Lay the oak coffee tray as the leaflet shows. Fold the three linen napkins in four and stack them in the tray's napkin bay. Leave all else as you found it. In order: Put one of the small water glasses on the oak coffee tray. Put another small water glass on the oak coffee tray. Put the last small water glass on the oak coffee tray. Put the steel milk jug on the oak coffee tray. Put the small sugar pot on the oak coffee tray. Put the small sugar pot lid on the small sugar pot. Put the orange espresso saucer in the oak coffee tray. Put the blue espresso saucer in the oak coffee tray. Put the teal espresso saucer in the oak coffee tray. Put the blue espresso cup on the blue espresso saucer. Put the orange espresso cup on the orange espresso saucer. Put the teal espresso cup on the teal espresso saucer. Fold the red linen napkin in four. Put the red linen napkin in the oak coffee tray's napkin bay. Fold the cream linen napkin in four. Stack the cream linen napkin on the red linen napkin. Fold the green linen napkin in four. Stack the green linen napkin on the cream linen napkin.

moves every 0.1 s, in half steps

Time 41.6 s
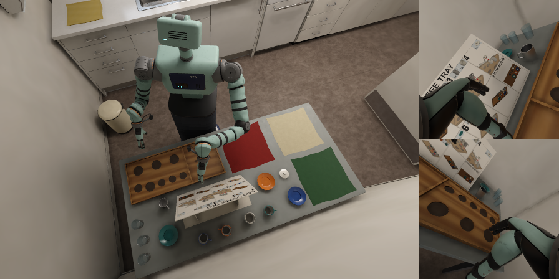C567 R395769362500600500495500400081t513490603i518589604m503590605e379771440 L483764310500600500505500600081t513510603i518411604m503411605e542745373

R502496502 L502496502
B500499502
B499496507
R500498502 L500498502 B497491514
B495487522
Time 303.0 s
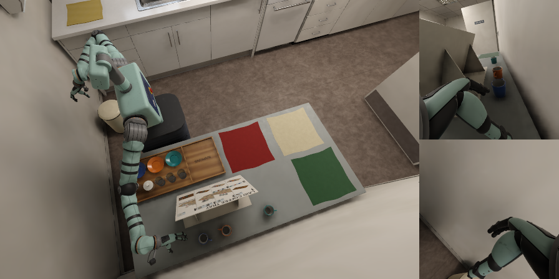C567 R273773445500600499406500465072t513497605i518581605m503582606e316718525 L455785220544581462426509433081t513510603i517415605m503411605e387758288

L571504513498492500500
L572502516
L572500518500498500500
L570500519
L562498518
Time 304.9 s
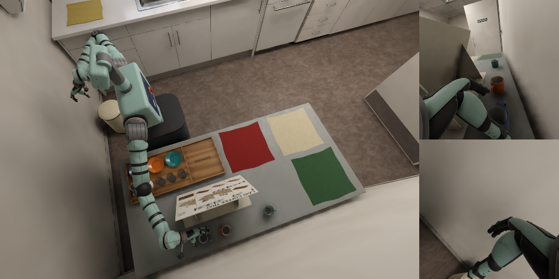C567 R273773445500600500406500465072t513497605i518581605m503582606e316718525 L484787226546581463429509430081t513510603i517416606m503411605e405760287

L502502502
L502506502
L502512502
L501516504
L503520505
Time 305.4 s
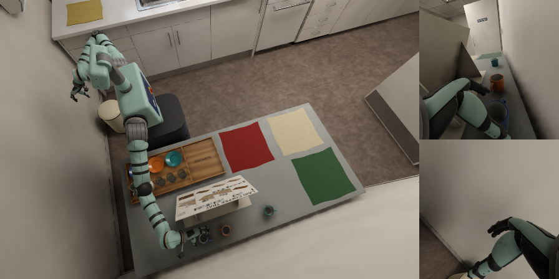C567 R273773445500600500406500465072t513497605i518581605m503582606e316718525 L484790226546581463429509430081t513510603i517416606m503411605e406761288

L504522503
L502520502
L500516502
L500510502500502500500
L502504502
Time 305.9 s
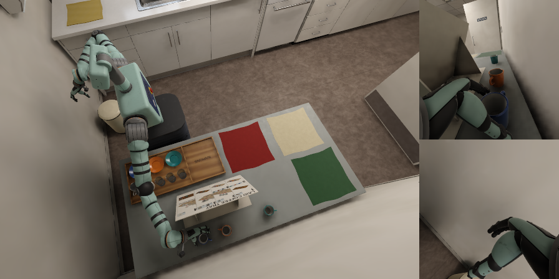C567 R273773445500600500406500465072t513497605i518581605m503582606e316718525 L484796226546581463429509430081t513510603i517415606m503411605e407762289

L504500503
hold
hold
hold
Lt500491501i501502500m500506500
hold
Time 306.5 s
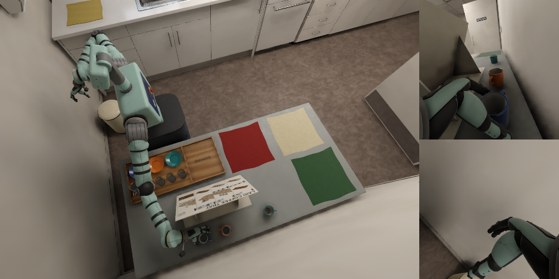C567 R273773445500600500406500465072t513497605i518581605m503582606e316718525 L484796226546581463429509430078t513506604i518417606m503414605e407763289

Lt500492501i500502500m500506501
Lt500495500i500499499m500506500
Lt500495500i500497498m500505500
Lt500495500i500495498m500505500
Lt500494500i500492498m500505500
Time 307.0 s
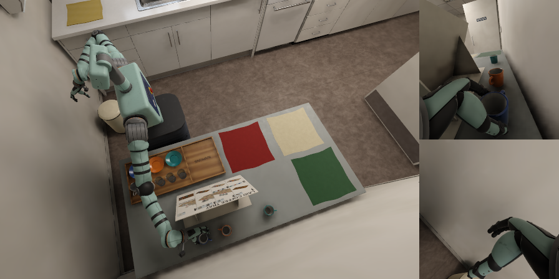C567 R273773445500600500406500465072t513497605i518581605m503582606e316718525 L484796226546581463429509430064t513497604i517420607m503422605e407763289

Lt500495500m500505500
Lt500495500m500505500
Lt500495500m500505500
Lm500505500
Lt500496500m500505500
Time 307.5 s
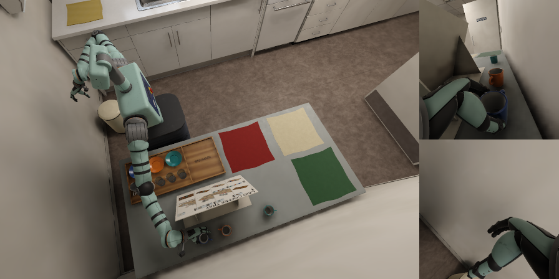C567 R273773445500600500406500465072t513497605i518581605m503582606e316718525 L484796226546581463429509430058t513491604i518413605m503429605e407763289

Lt500501500m500505500
Lt500497500i500502501m500501500
Lt501490500i500506502m500502500
Lt501483498i500510502m500503499
Lt501483498i500509502m500505499
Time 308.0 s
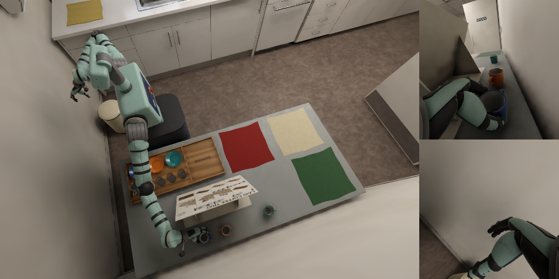C567 R273773445500600500406500465072t513497605i518581605m503582606e316718525 L484796226546581463429509430051t513487605i517420607m503428605e407763289

Li500507501m500509498
Li500506501m501512499
Lt500486498
Lm501511498
L500490500i500504500
L498476500
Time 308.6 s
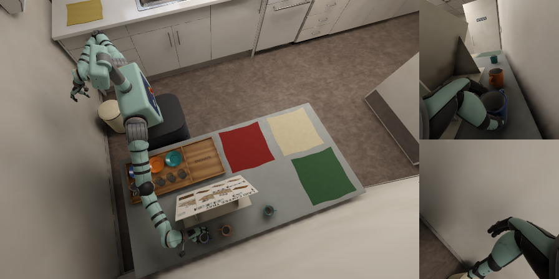C567 R273773445500600500406500465072t513497605i518581605m503582606e316718525 L484796226546581463429509430049t514487605i518423607m503429605e407762289

L486466497
L469464494498498500500
L451472489
L432482483
L422486481
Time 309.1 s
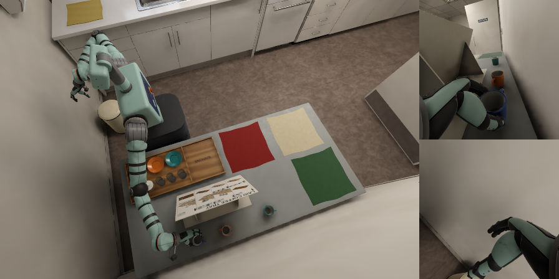C567 R273773445500600500406500465072t513497605i518581605m503582606e316718525 L473789223547580463429508430049t514487605i518424607m503429605e399760287

L421488479
L420490483500504500500t499485497i500501500
L420492491500510500500
L419492499500514500500
L418492505500516500500
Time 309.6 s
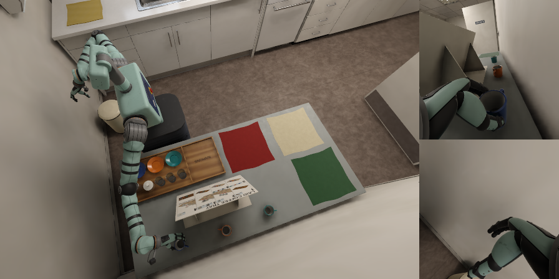C567 R273773445500600500406500465072t513497605i518581605m503582606e316718525 L450787219544580460425509435049t513487604i518423607m503428605e383760290

L417494507500518500500
L417494507500520500500
L424494506500518500500
L438494505500514500500
L453496503502512500500
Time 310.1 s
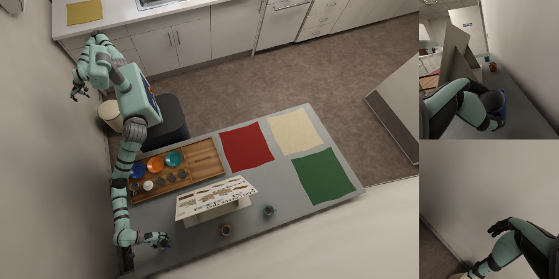C567 R273773445500600500406500465072t513497605i518581605m503582606e316718525 L428786220537580453415509448049t513487604i518423607m503428605e369763299

L465496503500510500500
L479496502
hold
L500498500
hold
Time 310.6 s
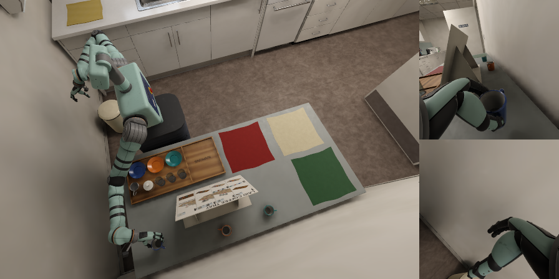C567 R273773445500600500406500465072t513497605i518581605m503582606e316718525 L423786221535580451413509452049t513487604i518423607m503428605e366764301

hold
R502494502 L502492502
R502482502e502492500 L502482502e498482500
R502468500500500502500e504480501 L502470502e500464502
R504456503e504470501 L504458503e504452503
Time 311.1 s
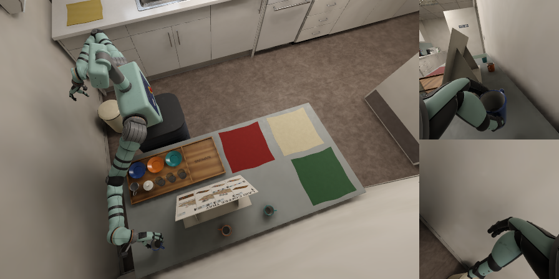C567 R273769445500600499406499465072t513497605i518581605m503582606e317715525 L423782220535580451413509452049t513487604i518423607m503428605e365760301

R504448503e504464501 L504448503e504448503
R502448502e502464498 L502446502e504446501
R500452500e502464498 L500450502e504448503
R502458500e502466498 L500456502e506452503
R502460502e502468498 L500460500e506454503
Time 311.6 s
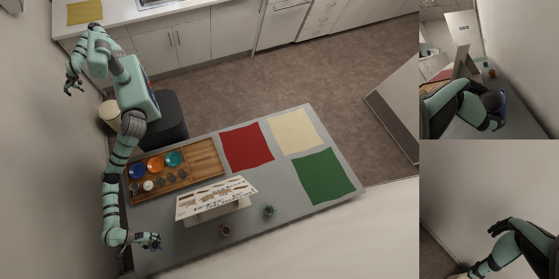C567 R273756445499600499406499465072t513497605i518581605m503582606e318705525 L423769221535580451413509452049t513487604i518423607m503428605e367746302

R502460502e502468498 L502460500e506456501
R502460502e502466498 L504456503e506456501
R502458502e502466498 L502456502e506456503
R502460500e500466498 L502458502e506456503
R502462500e500466498 L502460502e506456501
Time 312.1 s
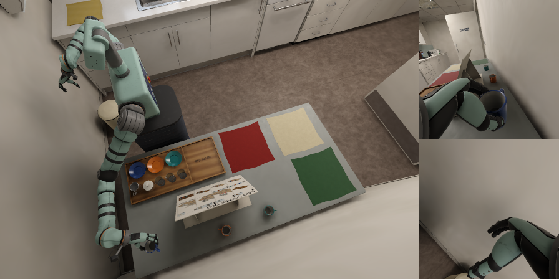C567 R273745445500600499406499465072t513497605i518581605m503582606e318695525 L423758221535580451413509452049t513487604i518423607m503428605e368733302

R500462502e500466498 L502462500e506458501
R500470502e500470498 L502468500e508462501
R502484502 L500482502e506478503
hold
L502498502
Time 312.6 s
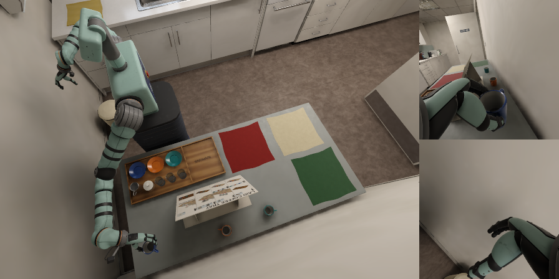C567 R273739445500600500406499465072t513497605i518581605m503582606e319688525 L423752221535580451413509452049t513487604i518423607m503428605e370726303

hold
hold
hold
L500496502500508500500
L495498503500514500500
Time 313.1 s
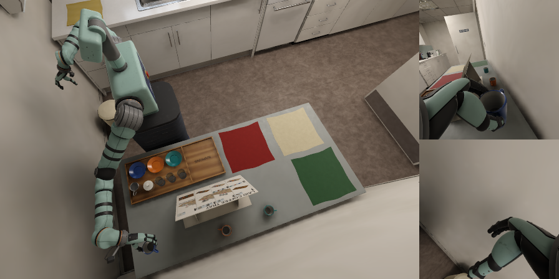C567 R273739445499600500406499465072t513497605i518581605m503582606e319688525 L423752220534580451412509454049t513487604i518423607m503428605e369727303

L489502506500522500500
L487502506500528502500
L483502505500532502500
L483504505500536500500
L483506505498538500500
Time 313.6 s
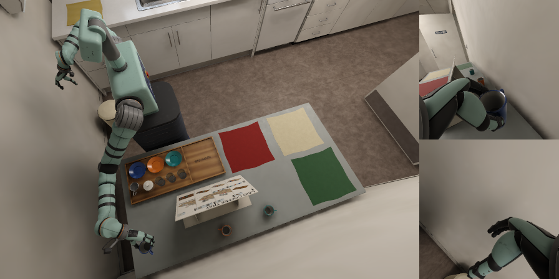C567 R273739445500600500406499465072t513497605i518581605m503582606e319688525 L418754221518581444402508480049t513487604i518423607m503428605e368734312

L483506505498538500500
L483506505500538502500
L483506503500538502500
L483504503498538502500
L483506505498538502500
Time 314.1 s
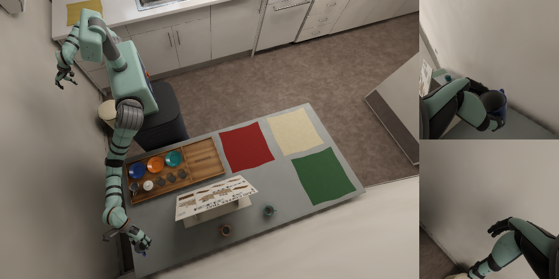C567 R273739446500600499406499465072t513497605i518581605m503582606e319688525 L411757222496580440402507517049t513487604i518423607m503428605e370742322

L483506503500538500500
L483506503500538500500
L482506509500538502500
L481506515500538502500e534528525
L479504523500538502500
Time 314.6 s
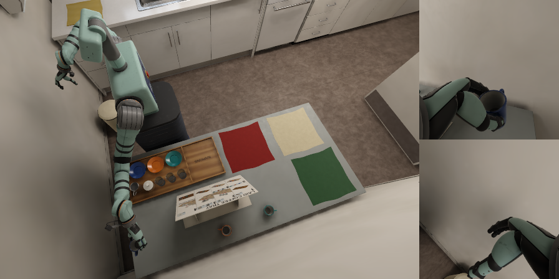C567 R273739445500600499406499465072t513497605i518581605m503582606e319688525 L405759224475580445414507551049t513487604i518423607m503428605e377749328

L480504531500538502500
L480504533500538502500
L480506533500540500500
L479506535502540500500
L480504533502538502500
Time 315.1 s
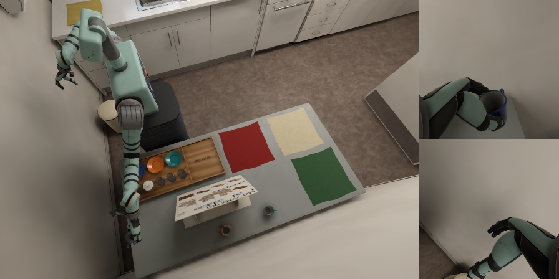C567 R273739446500600499406499465072t513497605i518581605m503582606e319688525 L398761233457580458438508578049t513487604i518423607m503428605e386755336

L480504533502538502500
L480506533502538502500
L478506532500538502500
L478504532500540502500
L479504535502540500500
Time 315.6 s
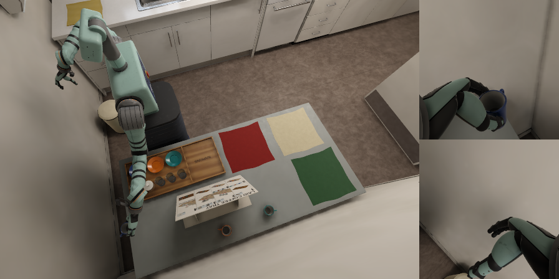C567 R273739446500600499406499465072t513497605i518581605m503582606e319688525 L391763243444579476471508595049t513487604i518423607m503428605e395759341

L480504541502538500500
L482504554502538502500
L481502568502538502500e554510537
L483500576502538500500e583508544
L485502581502540500500e605502546
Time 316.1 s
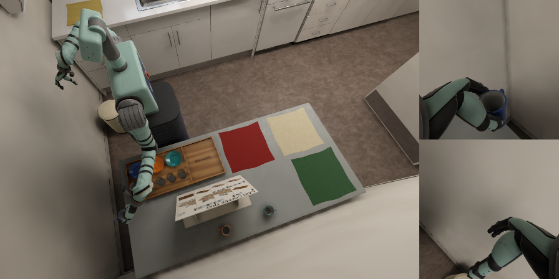C567 R273739446500600499406499465072t513497605i518581605m503582606e319688525 L384764259440580498506508600049t513487604i518423607m503428605e409761350

L485502581502540502500e612492542
L485502581502540502500e613484536
L485502581504538503500e611476529
L484504583504538501500e606468520
L482502582502540500500e602460511
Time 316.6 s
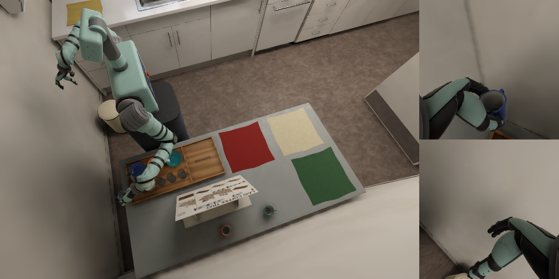C567 R273739446499600499406499465072t513497605i518581605m503582606e319688525 L379765283443580520542508591049t513487604i518423607m503428605e438756360

L483502580502540502500e595454502
R500498498500500498500 L483502580504538503500e589450492
L485506581504538501500e583448483
R500498500500500500500 L494514584502538500500e578444484
R500496500 L506524587502536500500e561450499
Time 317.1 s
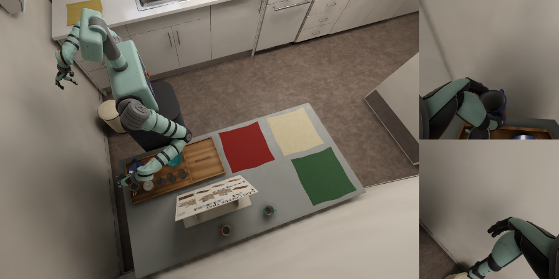C567 R273739446500600499406500465072t513497605i518581605m503582606e318689525 L375767307454580539571508570049t513487604i518423607m503428605e461743359

L517536585502532500500e539464520
L522548575502528498500e531466518
L517556552502520498500t501486498e518480512
L511556527e500498510
L504550509500504498500e498504498
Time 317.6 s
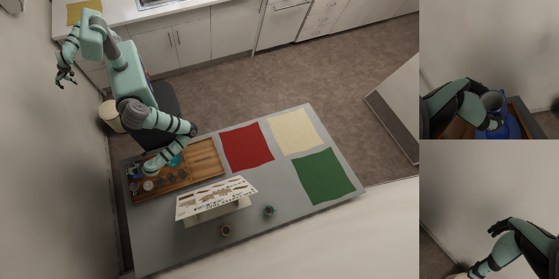C567 R274739446500600499406500465072t513497605i518581605m503582606e319688525 L379780324462579548584507553049t513487604i518423607m503428605e467737364

L502538500e503500484
L500520498e505498487
hold
hold
R500498500
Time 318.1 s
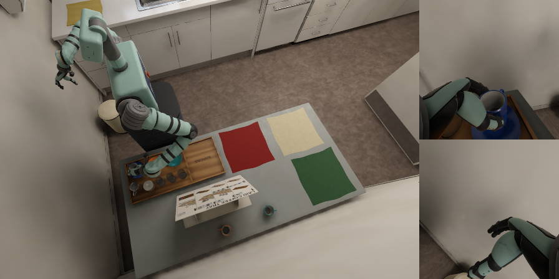C567 R274739446500600499406500465072t513497605i518581605m503582606e319688525 L380786324464579549585507552049t513487604i518423607m503428605e468737362

hold
hold
L501498496
hold
L498498498
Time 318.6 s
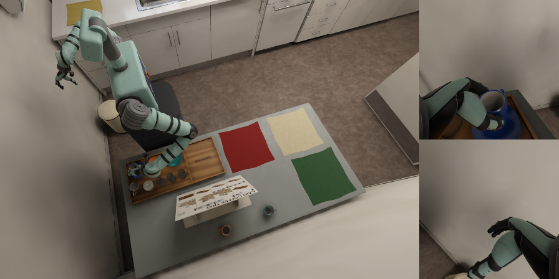C567 R273739446500600499406500465072t513497605i518581605m503582606e319688525 L380786324464580549585507552049t513487604i518423607m503428605e468737361

hold
hold
hold
L500500498500500502500
L501504496498500502500
L501506496
